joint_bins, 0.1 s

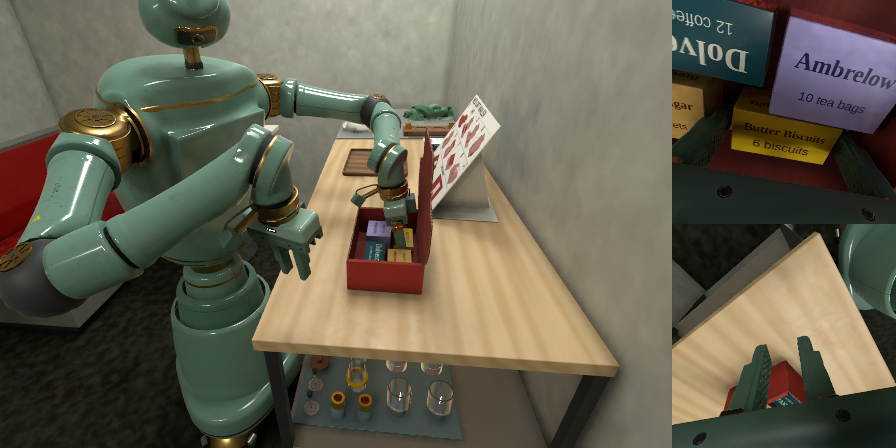R joints 78 48 -55 113 131 -125 16, 474 -201 942, 0 20 -98, -100 2 0, 26. L joints 92 29 -93 96 99 -101 120, 552 130 832, 19 8 -98, -33 94 1, 92. Torso joints 247. Base. Camera 776 -584 1300, -43 75 -50, 88 48 -4

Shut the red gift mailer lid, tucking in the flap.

128 128 128 128 128 128 128 61 131 128 128 129 132 126 129 227 128 128 128 128
